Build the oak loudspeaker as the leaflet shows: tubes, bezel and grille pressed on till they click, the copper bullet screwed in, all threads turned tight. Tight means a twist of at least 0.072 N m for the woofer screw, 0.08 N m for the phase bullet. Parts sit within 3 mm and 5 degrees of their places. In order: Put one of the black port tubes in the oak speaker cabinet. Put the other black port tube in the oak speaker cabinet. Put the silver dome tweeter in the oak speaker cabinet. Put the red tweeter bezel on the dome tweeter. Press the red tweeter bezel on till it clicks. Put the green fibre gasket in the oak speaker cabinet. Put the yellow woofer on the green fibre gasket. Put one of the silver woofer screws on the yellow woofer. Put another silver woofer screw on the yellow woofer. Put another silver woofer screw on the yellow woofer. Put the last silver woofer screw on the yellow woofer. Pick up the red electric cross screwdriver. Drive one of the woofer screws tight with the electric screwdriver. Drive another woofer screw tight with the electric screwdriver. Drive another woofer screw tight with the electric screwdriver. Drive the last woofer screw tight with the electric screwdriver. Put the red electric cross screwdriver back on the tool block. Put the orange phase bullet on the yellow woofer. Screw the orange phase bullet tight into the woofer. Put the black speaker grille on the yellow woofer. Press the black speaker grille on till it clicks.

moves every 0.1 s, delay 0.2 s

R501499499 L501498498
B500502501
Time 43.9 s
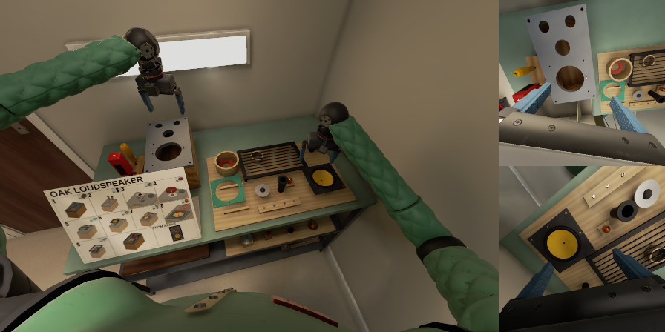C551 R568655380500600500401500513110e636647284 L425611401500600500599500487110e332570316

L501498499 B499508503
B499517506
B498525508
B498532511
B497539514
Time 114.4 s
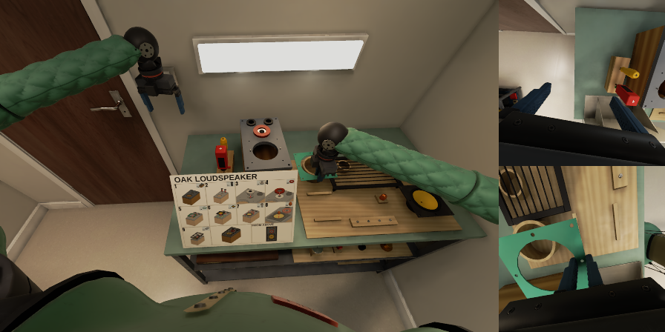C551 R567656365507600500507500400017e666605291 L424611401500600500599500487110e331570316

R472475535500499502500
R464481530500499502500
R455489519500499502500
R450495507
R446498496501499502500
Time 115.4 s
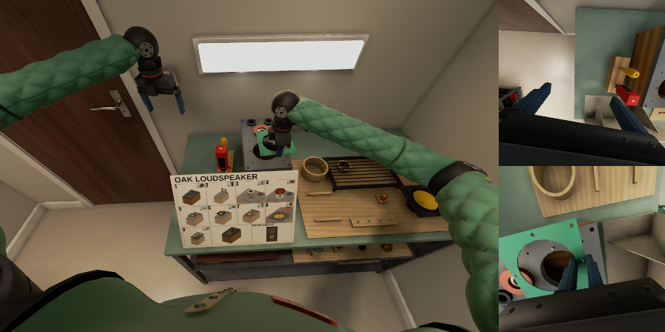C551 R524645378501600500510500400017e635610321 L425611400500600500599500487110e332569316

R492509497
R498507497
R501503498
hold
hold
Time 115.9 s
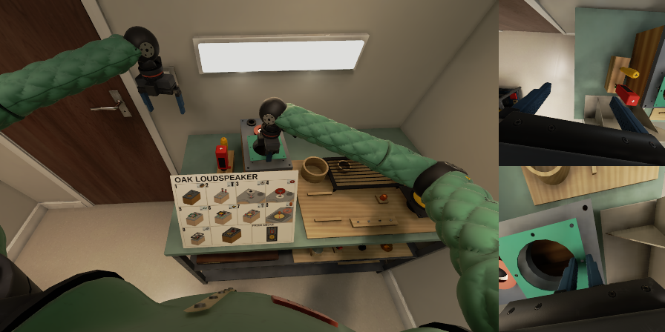C551 R519649377500600500510500401017e631613322 L425611400500600500599500487110e332569316

hold
hold
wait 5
R501500499
R501501499
R501503499500501500500
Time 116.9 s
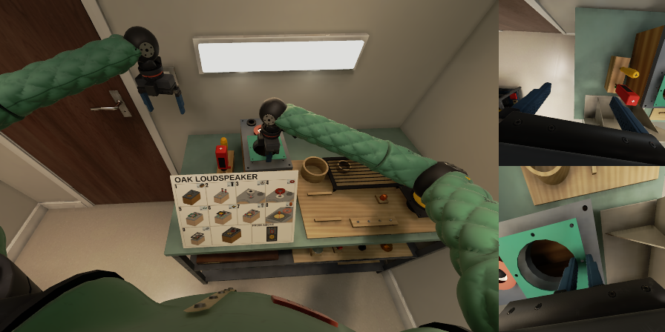C551 R519650377500600500510500401017e631613322 L425611400500600500599500487110e332569316

R501503499
R501504498500501500500
R501503498
R501503499
R501503499
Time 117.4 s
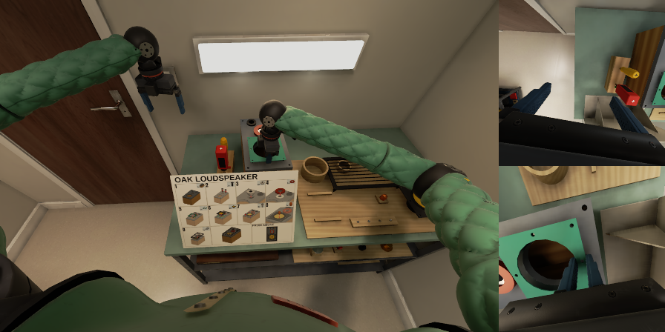C551 R519652377500600500509500400017e631614321 L425611400500600500599500487110e332569316

R501503499
R501503499
R501503499
R501503498
R501503498
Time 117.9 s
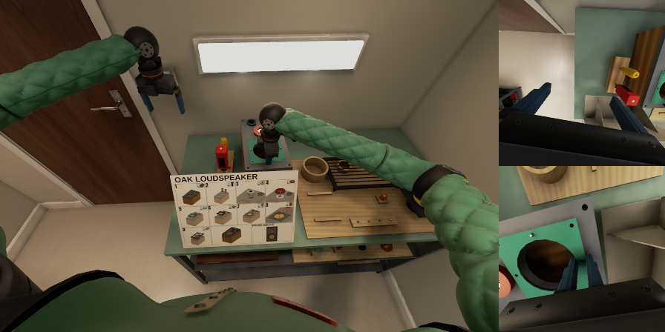C551 R519654377500600500509500400017e631615321 L425611400500600500599500487110e332569316

R501499499
hold
hold
hold
hold
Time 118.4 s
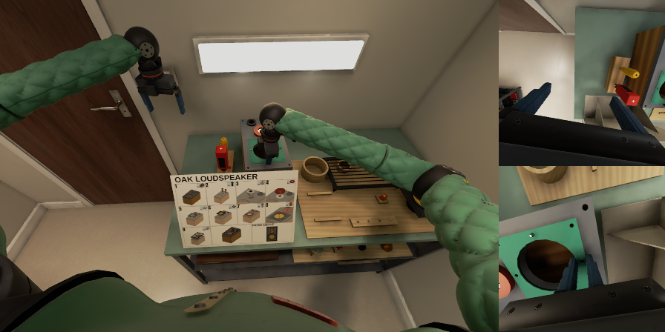C551 R519654377500600500509500400017e631615321 L425611400500600500599500487110e332570316

hold
R500499498500500500511
hold
hold
hold
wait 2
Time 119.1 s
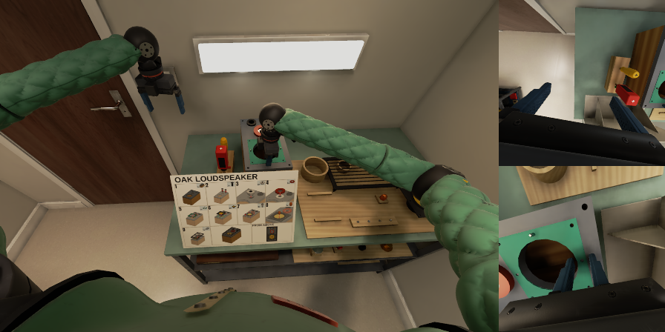C551 R519654377500600500509500400028e631615321 L425611400500600500599500487110e332569316

R503487499
R509477499
R526478501
R543488502
R554496502
R557500501
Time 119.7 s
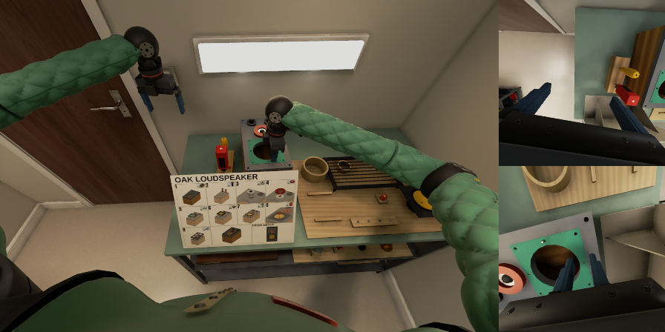C551 R532647378500600500509500400028e639611318 L425611400500600500599500487110e332569316

R559502501
R556503500500501500536
R556504498
R558505497
R556504495
